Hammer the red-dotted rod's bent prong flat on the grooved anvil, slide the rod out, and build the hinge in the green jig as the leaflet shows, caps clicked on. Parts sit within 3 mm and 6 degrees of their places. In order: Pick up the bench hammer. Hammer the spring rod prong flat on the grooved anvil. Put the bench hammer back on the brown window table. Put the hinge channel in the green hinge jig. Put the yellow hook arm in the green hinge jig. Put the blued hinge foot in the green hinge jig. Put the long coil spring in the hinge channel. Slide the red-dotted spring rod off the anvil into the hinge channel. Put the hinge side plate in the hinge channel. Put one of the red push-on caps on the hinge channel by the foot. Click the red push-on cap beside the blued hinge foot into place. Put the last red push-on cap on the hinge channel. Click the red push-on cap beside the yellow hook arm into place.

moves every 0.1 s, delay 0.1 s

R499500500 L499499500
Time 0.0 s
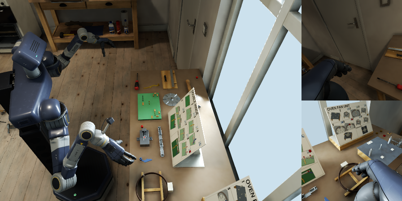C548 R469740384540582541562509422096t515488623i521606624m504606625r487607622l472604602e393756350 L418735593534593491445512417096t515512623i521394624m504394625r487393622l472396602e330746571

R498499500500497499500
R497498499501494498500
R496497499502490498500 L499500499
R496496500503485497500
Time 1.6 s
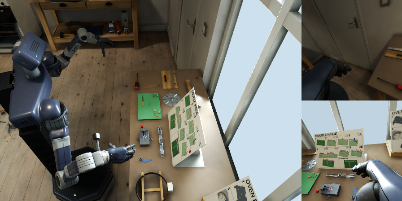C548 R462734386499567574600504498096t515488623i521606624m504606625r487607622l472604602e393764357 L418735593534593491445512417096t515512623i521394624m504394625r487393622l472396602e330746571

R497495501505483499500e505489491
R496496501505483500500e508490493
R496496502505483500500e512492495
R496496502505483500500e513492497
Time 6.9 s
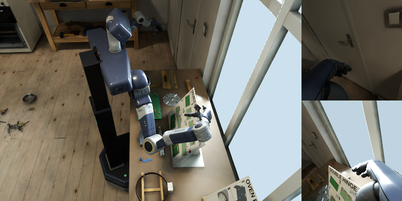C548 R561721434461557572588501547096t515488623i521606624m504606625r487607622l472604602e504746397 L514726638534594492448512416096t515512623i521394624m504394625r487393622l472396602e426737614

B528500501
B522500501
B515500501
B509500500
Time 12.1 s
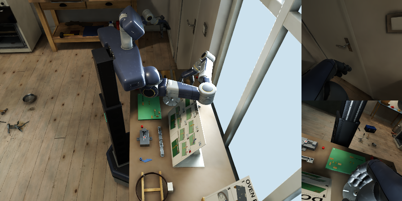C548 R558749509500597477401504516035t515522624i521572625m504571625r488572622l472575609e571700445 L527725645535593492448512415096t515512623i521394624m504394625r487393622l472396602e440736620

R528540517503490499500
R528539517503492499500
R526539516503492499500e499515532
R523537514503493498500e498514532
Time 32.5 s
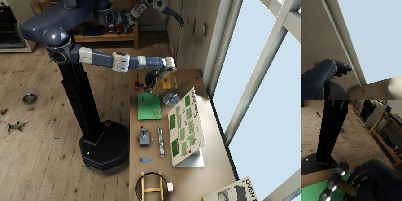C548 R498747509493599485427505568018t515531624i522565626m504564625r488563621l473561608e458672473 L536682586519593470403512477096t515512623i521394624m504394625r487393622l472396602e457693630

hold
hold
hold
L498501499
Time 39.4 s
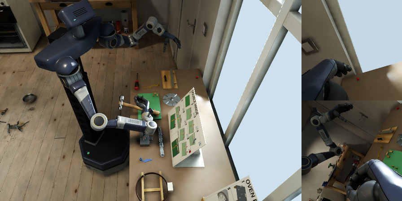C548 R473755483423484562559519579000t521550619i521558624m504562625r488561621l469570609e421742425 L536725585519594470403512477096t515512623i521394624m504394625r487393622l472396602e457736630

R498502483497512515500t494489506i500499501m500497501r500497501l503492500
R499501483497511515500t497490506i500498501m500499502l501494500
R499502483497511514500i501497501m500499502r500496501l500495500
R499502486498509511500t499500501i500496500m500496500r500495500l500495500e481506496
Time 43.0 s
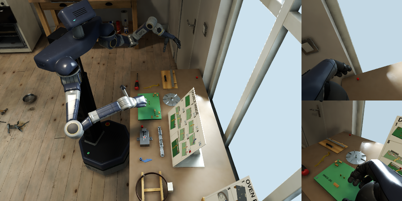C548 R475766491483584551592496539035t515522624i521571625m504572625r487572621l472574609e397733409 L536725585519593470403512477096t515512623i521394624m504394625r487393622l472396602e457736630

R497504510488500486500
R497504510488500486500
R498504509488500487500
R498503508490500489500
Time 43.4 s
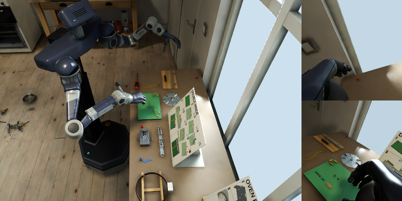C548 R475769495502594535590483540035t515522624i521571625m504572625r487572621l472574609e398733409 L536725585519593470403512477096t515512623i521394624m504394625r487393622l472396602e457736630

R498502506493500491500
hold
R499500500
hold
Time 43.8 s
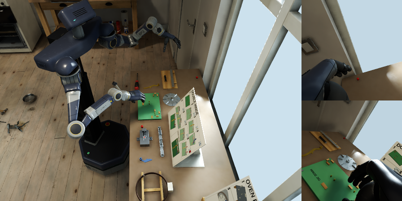C548 R475770498514596525587476542035t515522624i521571625m504572625r487572621l472574609e397737411 L536725585519593470403512477096t515512623i521394624m504394625r487393622l472396602e457736630

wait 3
R500500499
hold
hold
R499500500
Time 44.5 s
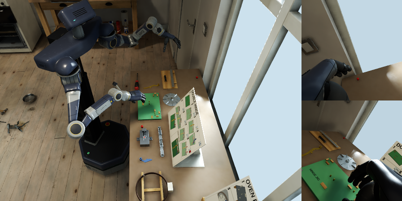C548 R476770497514596525587476542035t515522624i521571625m504572625r487572621l472574609e398737411 L536725585519593470403512477096t515512623i521394624m504394625r487393622l472396602e457736630

B499499502
B497496509
B493492518
B490487527
B487483535
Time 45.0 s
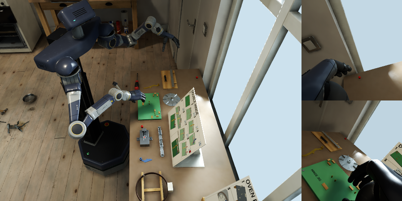C548 R475770499513596525586476545035t515522624i521571625m504572625r487572621l472574609e399737411 L533726589519594470404512474096t515512623i521394624m504394625r487393622l472396602e452736631

B485479543
B482476550
B480472557
B478469563
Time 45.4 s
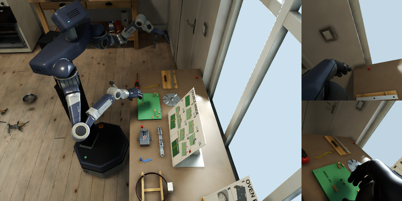C548 R469770505510596527580476555035t515522624i521571625m504572625r487572621l472574609e405737407 L515725601523593473408512462096t515512623i521394624m504394625r487393622l472396602e430736633

B476467569
B475465573
B474463576
B473462578
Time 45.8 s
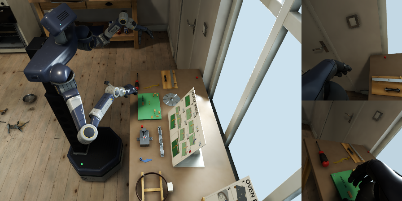C548 R458770512504596528566476571035t515522624i521571625m504572625r487572621l472574609e416737404 L483725616528593478418512444096t515512623i521394624m504394625r487393622l472396602e394736629

B473461580
B473460580
B473461580
B473462578
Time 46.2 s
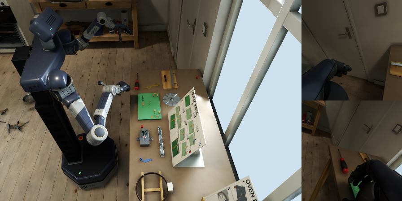C548 R444770518497596528547476585035t515522624i521571625m504572625r487572621l472574609e429737403 L443725625533593486434512426096t515512623i521394624m504394625r487393622l472396602e353736616

B474463575
B475465572
B477468567
B478470562
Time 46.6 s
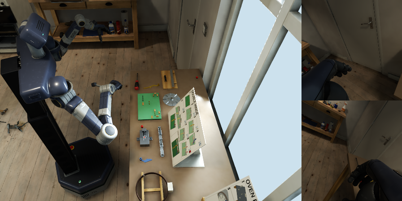C548 R429770520491596527526476593035t515522624i521571625m504572625r487572621l472574609e442737405 L403725624535593494453512413096t515512623i521394624m504394625r487393622l472396602e318736595

B480473556
B483477549
B486481541
B488484533
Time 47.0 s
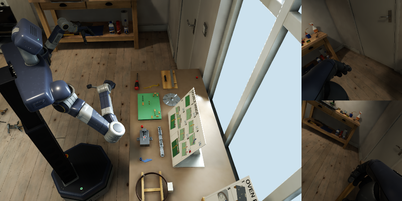C548 R418770520486596525510476597035t515522624i521571625m504572625r487572621l472574609e451737409 L375725617536593500469512406096t515512623i521394624m504394625r487393622l472396602e296736574

B491488525
B494493516
B497497507
hold
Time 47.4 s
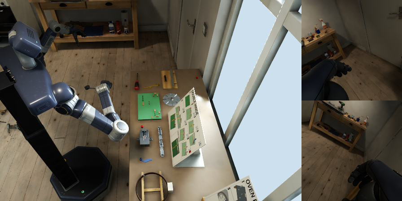C548 R413770519484596524502476597035t515522624i521571625m504572625r487572621l472574609e455737411 L362725613535593503477512404096t515512623i521394624m504394625r487393622l472396602e287736563

hold
hold
hold
hold
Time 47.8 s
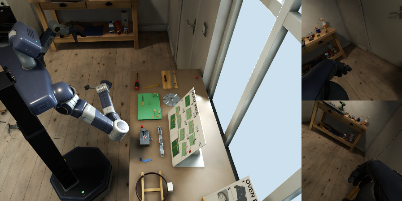C548 R413770519484596524502476597035t515522624i521571625m504572625r487572621l472574609e455737411 L362726613535593503477512403096t515512623i521394624m504394625r487393622l472396602e287736562

Re497505500
Re489518499
Re481528499
Re476530500
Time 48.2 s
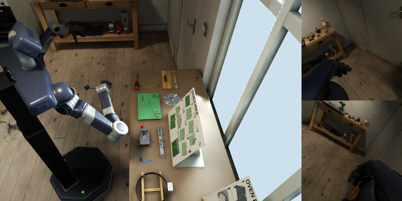C548 R413770519484596524502476597035t515522624i521571625m504572625r487572621l472574609e453741410 L362725613535593503477512403096t515512623i521394624m504394625r487393622l472396602e286736562

Re474530501
Re473529503
Re472528505
Re471526507
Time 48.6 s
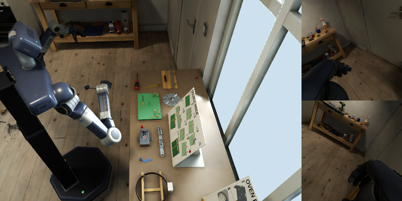C548 R413770519484596524502476597035t515522624i521571625m504572625r487572621l472574609e441754410 L362725613535593503477512403096t515512623i521394624m504394625r487393622l472396602e287736562

Re470524509
Re475518508
hold
hold
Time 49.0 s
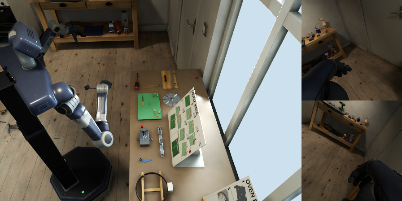C548 R413770519484596524502476597035t515522624i521571625m504572625r487572621l472574609e429765413 L362725613535593503477512403096t515512623i521394624m504394625r487393622l472396602e287736562

hold
hold
R500502499 L500502498
R500505499e499507501 L500505498e501506500
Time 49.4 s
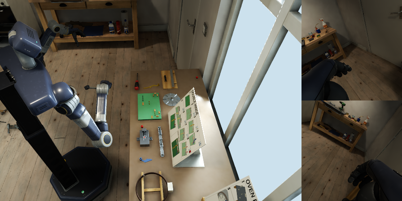C548 R413770519484596524502476597035t515522624i521571625m504572625r487572621l472574609e428765413 L362725613535593503477512403096t515512623i521394624m504394625r487393622l472396602e287736562

R500508499e499511502 L500508499e501509501
R499511499e501513501 L500511499e500512502
R499514498e501515500 L500513499e500514501
R500518498e501518500 L499517498e500518501
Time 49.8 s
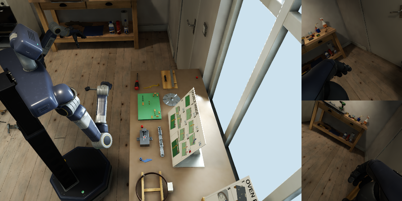C548 R413775519484596524502476597035t515522624i521571625m504572625r487572621l472574609e428771414 L362730613535593503477512403096t515512623i521394624m504394625r487393622l472396602e287742562

R500520499e500520500 L499520498e500521500
R500523499e498521499 L500522499e501523499
R500524499e496521498 L500523499e501523498
R500521498e498520499 L500521498e500521499
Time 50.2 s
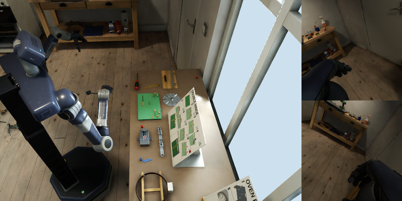C548 R413783519484596524502476597035t515522624i521571625m504572625r487572621l472574609e427778413 L362738613535593503477512403096t515512623i521394624m504394625r487393622l472396602e287749562

R499520498e500520500 L500519498e500520500
R499520499e501520501 L500519499e500520501
R500519499e501520501 L499519499e501520501
R500519499e501520500 L499519499e501520501
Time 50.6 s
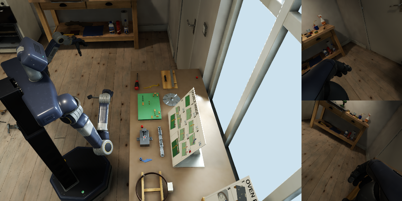C548 R413793519484596524502476597035t515522624i521571625m504572625r487572621l472574609e426787413 L362748613535593503477512403096t515512623i521394624m504394625r487393622l472396602e287759561

R500520498e500520500 L500519498e500520500
R500521498e500520500 L500520498e500520500
R499519499e501520501 L500519499e500520501
R500520499e501520501 L500519499e501520500
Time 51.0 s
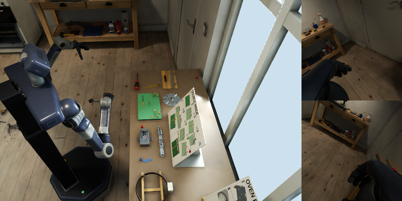C548 R413802519484596524502476597035t515522624i521571625m504572625r487572621l472574609e426796413 L362757613535593503477512403096t515512623i521394624m504394625r487393622l472396602e286768561

R500520499e500520500 L500519499e501520501
R500519499e501520500 L500518498e501520501
R499520499e500520500 L499520498e500520500
R500520498e500520500 L500520499e500520500
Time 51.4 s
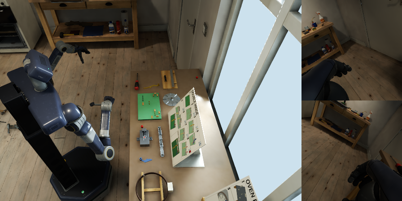C548 R413811519484596524502476597035t515522624i521571625m504572625r487572621l472574609e426805413 L362766613535593503477512403096t515512623i521394624m504394625r487393622l472396602e287777562

R500519499e501520500 L500519499e501520501
R500518499e501520501 L500518499e501519501
R500519499e501520501 L500518499e500519501
R500521499e500521500 L500520498e500521500
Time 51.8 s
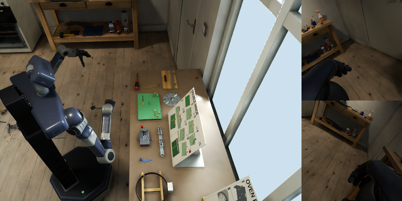C548 R413820519484596524502476597035t515522624i521571625m504572625r487572621l472574609e427814413 L362775613535593503477512403096t515512623i521394624m504394625r487393622l472396602e287786562

R500520499e500521500 L499520498e500521500
R499521499e500520500 L499521499e500521500
R499520499e500520500 L500519499e501520500
R500519499e500520500 L500518499e501519501
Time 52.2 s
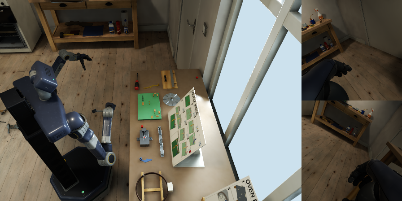C548 R413829519484596524502476597035t515522624i521571625m504572625r487572621l472574609e426823413 L362784613535593503477512403096t515512623i521394624m504394625r487393622l472396602e286795561

R500518499e501519500 L500518499e500519501
R500520499e501519500 L500519499e500520500
R500519499e501520500 L500519499e500520500
R500519499e500520500 L500519499e500520500
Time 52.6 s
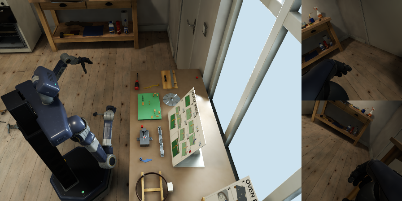C548 R413838519484596524502476597035t515522624i521571625m504572625r487572621l472574609e426832413 L362793613535593503477512403096t515512623i521394624m504394625r487393622l472396602e287804561

R500518499e501519500 L499518498e500519501
R500519499e501520500 L499518498e500519501
R499520499e500521500 L500519499e501521501
R499521499e499521500 L500520499e501521500
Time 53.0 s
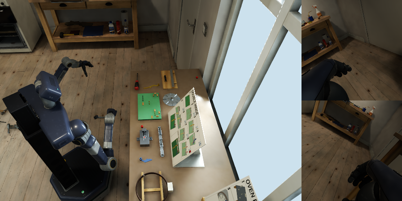C548 R413847519484596524502476597035t515522624i521571625m504572625r487572621l472574609e427840413 L362802613535593503477512403096t515512623i521394624m504394625r487393622l472396602e286812562

R500519499e500520500 L500519499e500520500
R500519499e501519500 L500518499e500519500
R500519499e500519500 L500519499e500520500
R500519499e501519500 L500518499e500519501
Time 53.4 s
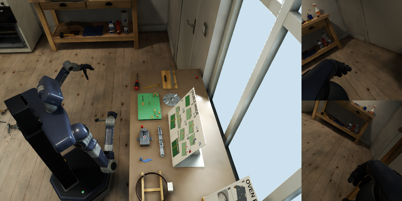C548 R413856519484596524502476597035t515522624i521571625m504572625r487572621l472574609e427849413 L362811613535593503477512403096t515512623i521394624m504394625r487393622l472396602e287821562

R500519499e501520500 L500519499e500520500
R500519499e500520500 L500519499e500520500
R500518499e501519501 L500517499e500519501
R500515499e504518502 L499514499e500516503
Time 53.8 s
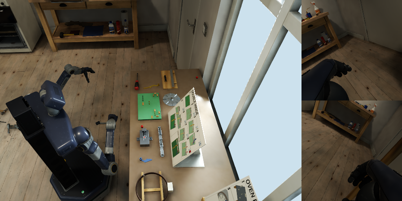C548 R413864519484596524502476597035t515522624i521571625m504572625r487572621l472574609e427858413 L362820613535593503477512403096t515512623i521394624m504394625r487393622l472396602e287830562

R500511499e505515502 L500511499e500513503
R500507499e502510501 L500507499e501509502
R500504499e500505500 L500504498e501505500
hold
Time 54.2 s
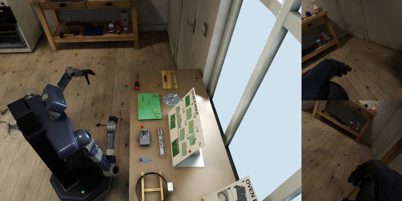C548 R413870519484596524502476597035t515522624i521571625m504572625r487572621l472574609e428865414 L362825613535593503477512403096t515512623i521394624m504394625r487393622l472396602e287836563

hold
hold
R500502500 L500501499
R499506500e500505500 L500505499e500505500
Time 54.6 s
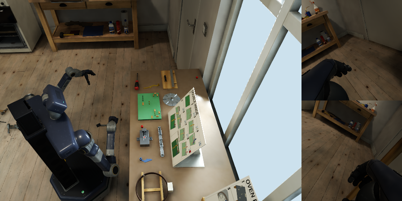C548 R413870519484596524502476597035t515522624i521571625m504572625r487572621l472574609e428865414 L362825612535593503477512403096t515512623i521394624m504394625r487393622l472396602e287836562

R499510499e501511500 L500509499e500510501
R500514499e501516500 L500514499e500515501
R500518499e500519500 L500518499e501519500
R500522499e498521499 L499522499e500523499
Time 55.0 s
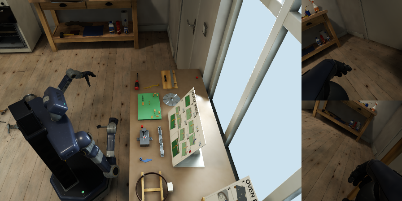C548 R413876519484596524502476597035t515522624i521571625m504572625r487572621l472574609e428869414 L362831612535593503477512403096t515512623i521394624m504394625r487393622l472396602e287840562

R500526499e496522498 L499525499e500525497
R500524499e497521499 L500523499e500523498
R500520499e500520500 L500519500e501520500
R500519499e501520501 L500518500e501520501
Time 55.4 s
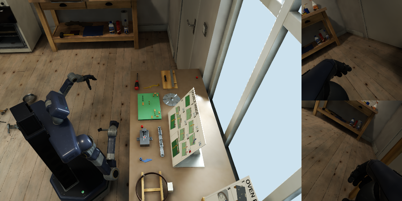C548 R413886519484596524502476597035t515522624i521571625m504572625r487572621l472574609e426879413 L362841612535593503477512403096t515512623i521394624m504394625r487393622l472396602e287851561

R500520499e500521501 L500520499e500520500
R500520499e500521500 L500520499e500521500
R500521500e500521500 L500520499e500521500
R499520500e501520501 L500519499e500520500
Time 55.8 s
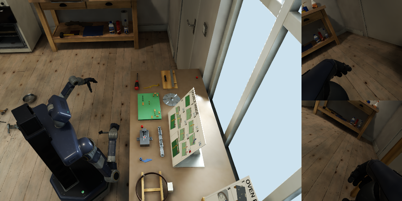C548 R413895519484596524502476597035t515522624i521571625m504572625r487572621l472574609e426888413 L362850613535593503477512403096t515512623i521394624m504394625r487393622l472396602e287860562

R499520499e500520500 L500520499e500521500
R500519499e501520500 L499519499e500520500
R500519499e500520500 L500519499e500520500
R500519499e501520500 L500518499e501519501
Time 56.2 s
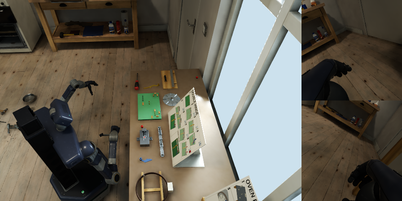C548 R413904519484596524502476597035t515522624i521571625m504572625r487572621l472574609e427897413 L362859613535593503477512403096t515512623i521394624m504394625r487393622l472396602e287869561

R500521499e500521500 L500520499e501521500
R500521500e500521500 L500520499e500521500
R500519500e500520501 L500519499e500520500
R500519499e500520500 L500519499e500520500
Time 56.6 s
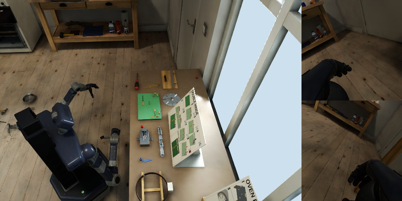C548 R413914519484596524502476597035t515522624i521571625m504572625r487572621l472574609e426906413 L362869612535593503477512403096t515512623i521394624m504394625r487393622l472396602e287878562

R500520499e500520500 L500520500e500521500
R500520500e500520500 L500520500e500521500
R500518500e501519501 L499518499e500519501
R500518499e501519501 L499517499e500519501
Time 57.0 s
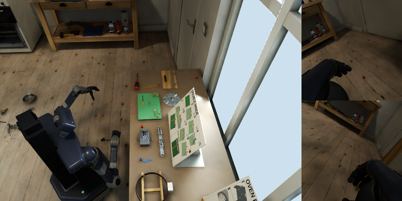C548 R413922519484596524502476597035t515522624i521571625m504572625r487572621l472574609e426915413 L362878613535593503477512403096t515512623i521394624m504394625r487393622l472396602e287887561

R499516499e503519501 L500515499e500517502
R500512499e504516502 L500511499e501513503
R500506500e503509502 L500506499e501508502
R500502500
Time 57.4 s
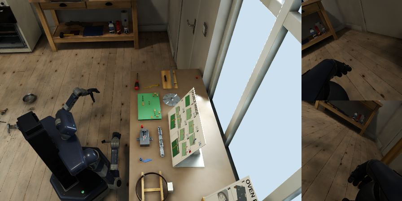C548 R413929519484596524502476597035t515522624i521571625m504572625r487572621l472574609e428923414 L362884613535593503477512403096t515512623i521394624m504394625r487393622l472396602e287894562

hold
hold
hold
hold
R506507492499500500500
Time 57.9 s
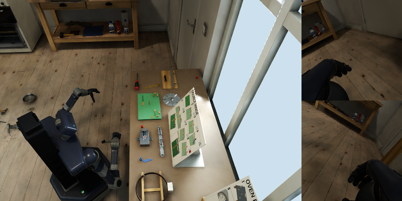C548 R413929519484596524502476597035t515522624i521571625m504572625r487572621l472574609e428924414 L362884612535593503477512403096t515512623i521394624m504394625r487393622l472396602e287895562

R513516484498499500500
R520524478497499500500
R524529473496499500500
R527531470496499500500
